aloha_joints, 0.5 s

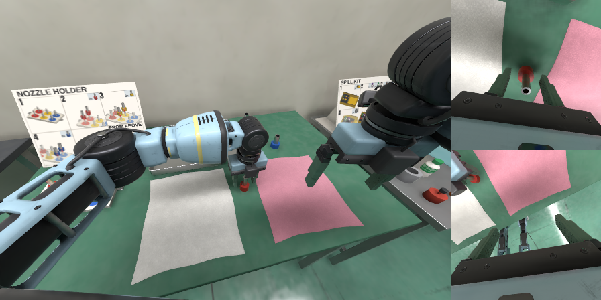R joints 112 48 -58 126 -73 115 -99, 374 -216 231, 0 0 -100, 0 -100 0, 110. L joints 108 3 -90 77 84 -88 89, 504 -47 36, 0 0 -100, 27 -96 0, 56. Torso joints 423. Base. Head 3 43. Camera 188 4 477, 73 4 -68, 5 -100 0
[1.887, 0.052, -1.571, 1.340, 1.458, -1.539, 1.562, 0.51, 1.952, 0.838, -1.009, 2.190, -1.279, 2.012, -1.733, 1.00, 0.423, 0.000, 0.000, 0.000, 0.049, 0.749]

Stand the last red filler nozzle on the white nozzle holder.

[1.888, 0.052, -1.571, 1.339, 1.459, -1.539, 1.562, 0.00, 1.952, 0.837, -1.009, 2.190, -1.279, 2.012, -1.733, 1.00, 0.423, 0.000, 0.000, 0.000, 0.049, 0.749]
